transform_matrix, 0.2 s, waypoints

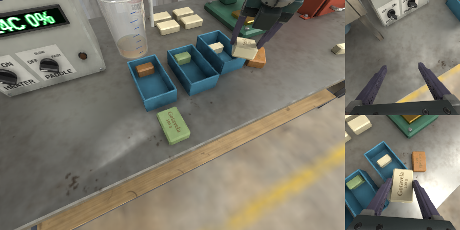R 396 -346 110, 33 -33 -88, -70 -71 0, 54. L 352 317 159, 38 -17 -91, -44 -90 -1, 80. Camera 162 -28 316, 47 -21 -86, -42 -91 0
right matrix: 0.630 -0.701 0.334 0.396 -0.618 -0.713 -0.331 -0.346 0.470 0.002 -0.883 0.110; gripper: 0.054
left matrix: 0.817 -0.437 0.375 0.352 -0.401 -0.899 -0.174 0.317 0.414 -0.008 -0.910 0.159; gripper: 0.080

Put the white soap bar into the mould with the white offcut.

right matrix: 0.743 -0.574 0.345 0.421 -0.521 -0.819 -0.241 -0.350 0.421 -0.001 -0.907 0.111; gripper: 0.044
left matrix: 0.817 -0.438 0.375 0.352 -0.402 -0.899 -0.174 0.317 0.413 -0.008 -0.911 0.159
